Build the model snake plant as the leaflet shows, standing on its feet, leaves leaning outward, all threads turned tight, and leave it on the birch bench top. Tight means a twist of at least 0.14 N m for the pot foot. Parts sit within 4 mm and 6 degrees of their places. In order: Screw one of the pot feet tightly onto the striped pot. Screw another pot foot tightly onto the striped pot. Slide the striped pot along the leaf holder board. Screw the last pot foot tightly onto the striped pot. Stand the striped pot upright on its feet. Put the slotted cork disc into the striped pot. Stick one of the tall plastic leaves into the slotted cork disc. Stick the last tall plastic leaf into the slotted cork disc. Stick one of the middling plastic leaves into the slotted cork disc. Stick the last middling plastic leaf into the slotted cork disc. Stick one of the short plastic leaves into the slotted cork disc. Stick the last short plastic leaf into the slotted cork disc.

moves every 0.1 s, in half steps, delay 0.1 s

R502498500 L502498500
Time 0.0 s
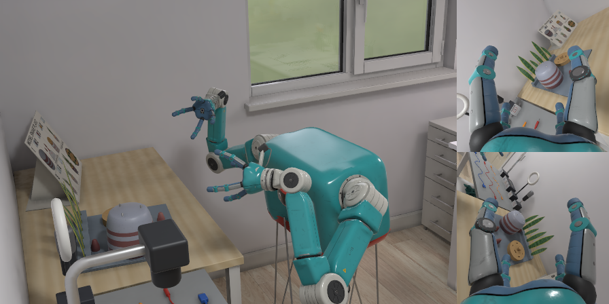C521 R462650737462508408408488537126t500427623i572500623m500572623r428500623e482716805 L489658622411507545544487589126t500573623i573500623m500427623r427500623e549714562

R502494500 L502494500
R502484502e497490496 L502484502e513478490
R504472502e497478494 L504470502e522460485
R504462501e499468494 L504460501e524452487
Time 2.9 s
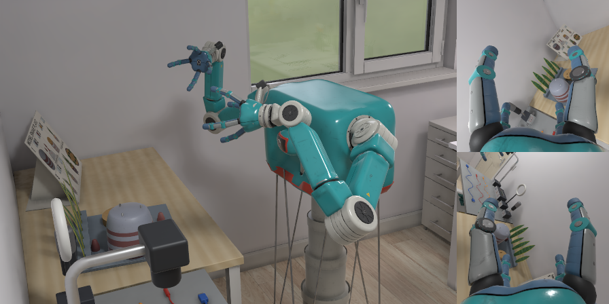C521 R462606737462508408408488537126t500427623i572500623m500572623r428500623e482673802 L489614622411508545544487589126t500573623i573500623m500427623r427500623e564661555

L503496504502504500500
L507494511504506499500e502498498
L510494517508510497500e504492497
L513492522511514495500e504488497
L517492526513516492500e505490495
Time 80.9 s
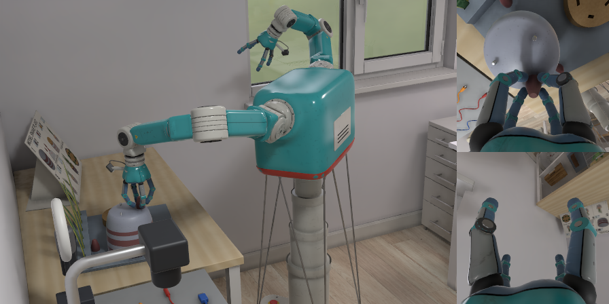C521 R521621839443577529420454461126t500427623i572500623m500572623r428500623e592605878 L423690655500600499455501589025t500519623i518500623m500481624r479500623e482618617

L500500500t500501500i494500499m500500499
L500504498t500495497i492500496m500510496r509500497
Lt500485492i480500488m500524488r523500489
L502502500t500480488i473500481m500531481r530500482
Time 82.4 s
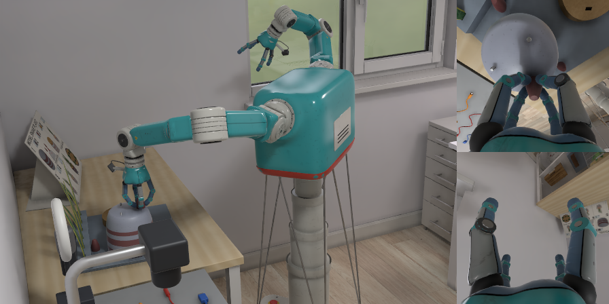C521 R521621839443577529420454461126t500427623i572500623m500572623r428500623e592605878 L423691655500600500481500598018t500515622i513500622m500484622r480500622e482618617

L502504498498594498500
L502504496500594500500
L502504496500594500500
L503504494498592500500i470500477m499534475
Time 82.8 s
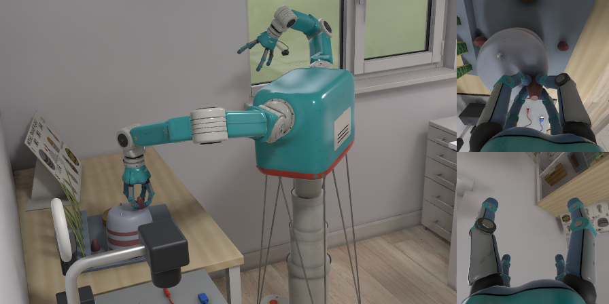C521 R521621840443577529420454461126t500427623i572500623m500572623r428500623e592605878 L423691655500600500548500588018t500516622i513500622m500484622r480500622e482619617

L501504494498592500500
L501504494498592500500
L499504494498594500500m499534475
L497504492498594500500m499534475
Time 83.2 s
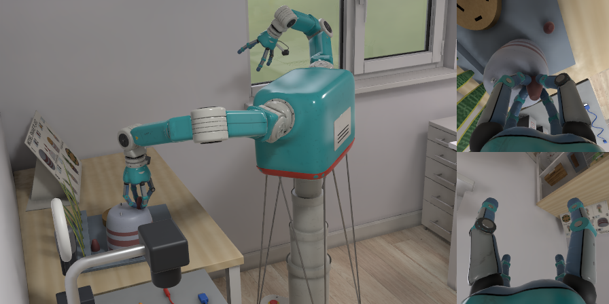C521 R521621840443577529420454461126t500427623i572500623m500572623r428500623e592605878 L424691655500600500593500537018t500516622i513500622m500484622r480500622e482619617

L497504494498592500500m499534475
L497504494498592500500m499533475
L497504496500592500500m498533475
L495504495500592500500i470500478m498533476
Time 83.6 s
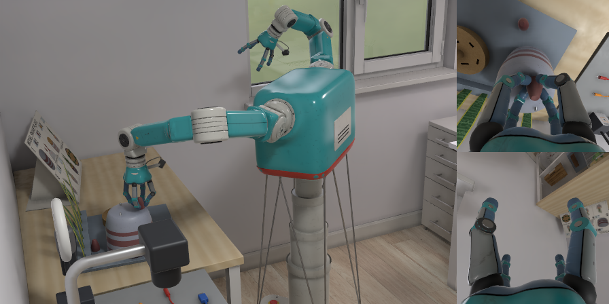C521 R521621840443577529420454461126t500427623i572500623m500572623r428500623e592605878 L424691655500600499595499469018t500516622i513500622m500484622r480500622e482618617

L495504495500594500500m498533476
L494504497498592500500m498533476
L494504499498586500500m498533476
L494504499500578500500m498533475r536500474
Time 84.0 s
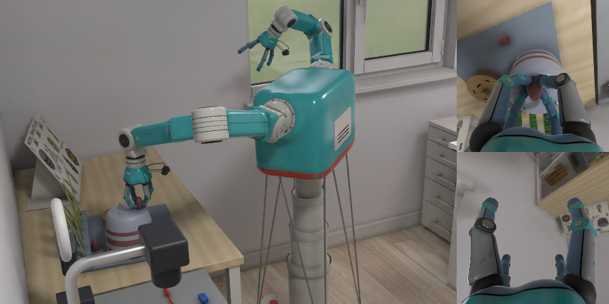C521 R521621839442577529420454461126t500427623i572500623m500572623r428500623e592605878 L424691654500600499554499416018t500516622i513500622m500484622r480500622e482619617

L494502499502570500500m498533475
L496502501500562500500t499477484m498533475
L496502501500554500500m498533475
L496502501500548500500m498533475
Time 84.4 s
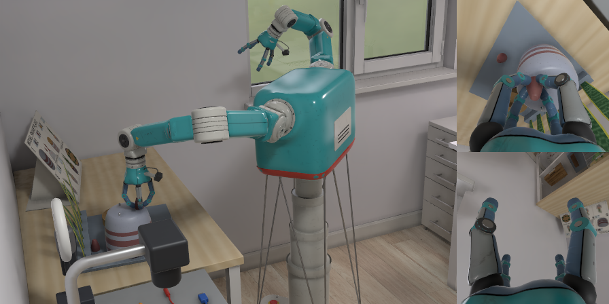C521 R521621839443577529420454461126t500427623i572500623m500572623r428500623e592605878 L424691654500600499508499400018t500516622i512500621m500484622r480500622e482618617

L496502503500530500500m498533476
L496502503m498533476
L496502503502504500500i471500479m497533476
Lm497533476
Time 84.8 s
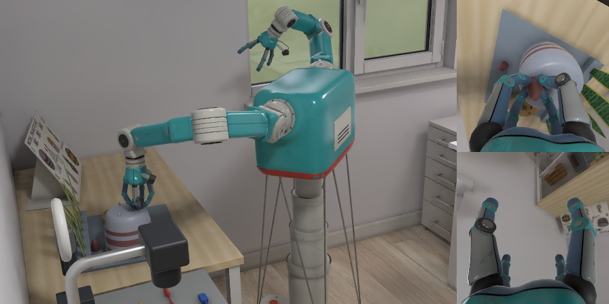C521 R521621839443577529420454461126t500427623i572500623m500572623r428500623e592605878 L424691654500600499491499400018t500516622i512500621m500484622r480500622e482619617

Lm497533476
L500498500500500500500m497533476
Lt499476484m497533476
Lt499477485m497533476
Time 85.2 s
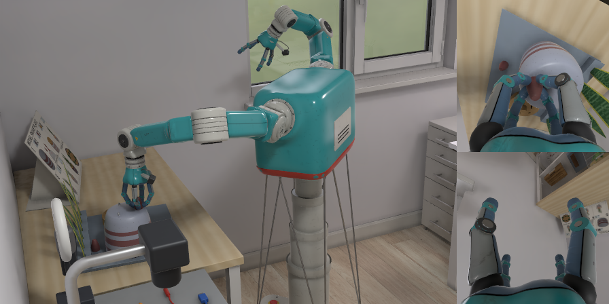C521 R521621839443577529420454461126t500427623i572500623m500572623r428500623e592605878 L424691654500600499491499400018t500516622i512500621m500484622r480500622e482618617

Lt499477484m497533476
Lt499479486i474500482m498531479r534500477
Lt500490495i487500493m498515492r517500492
Lt500501500i500500501m500500501r500500501
Lt500502500i501500500m500499500r499500500
Lt500502500i502500500m500498500r498500500
Lt500503500i503500499m500497499r497500499
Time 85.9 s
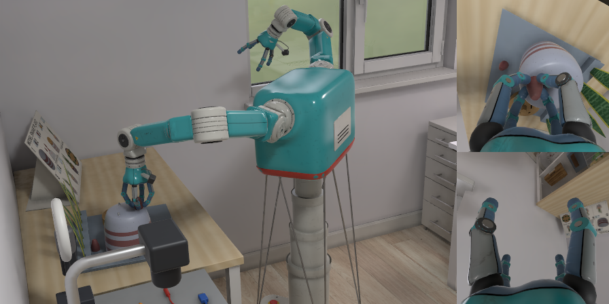C521 R521621839443577529420454461126t500427623i572500623m500572623r428500623e592605878 L424691654500600499491499400023t500518622i514500622m500482623r477500623e482618617

Lt500505500i509500500m500494500r496500500
L500498500t500506500i510500500m500494500
Lt500503500i507500501r500500501
Lt500501501r501500500
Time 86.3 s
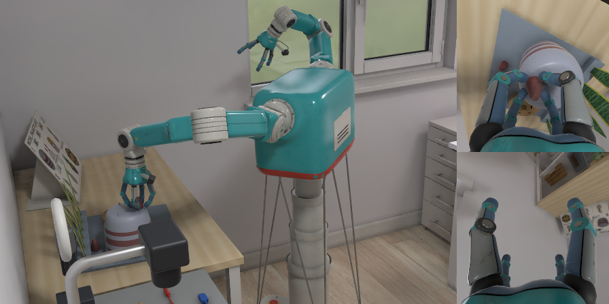C521 R521621839443577529420454461126t500427623i572500623m500572623r428500623e592605878 L423691654500600499491499400034t500524622i522500622m500477623r474500623e482619617

Lt500500501
hold
hold
L502472500t500501500i501500500
L501444504500494500500
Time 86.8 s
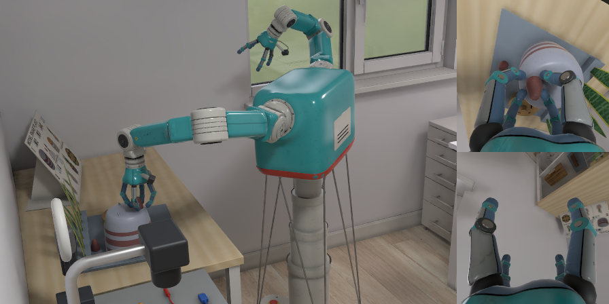C521 R521621839443577529420455461126t500427623i572500623m500572623r428500623e592605878 L423689654500600499491499400036t500524623i524500623m500475623r475500623e483617617

L507432509500468500500
L510434513502438502500
L516440518502418502500
L518446520502406500500
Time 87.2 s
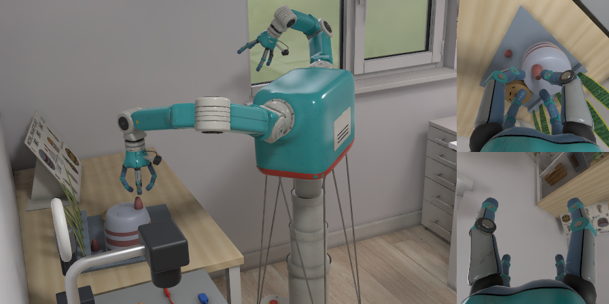C521 R521621839443577529420454461126t500427623i572500623m500572623r428500623e592605878 L425676657500600499531500405037t500525623i525500623m500475623r475500623e486610618

L518462520502402500500
L518480520502402500500
L518498520502400500500
L518510520502400500500
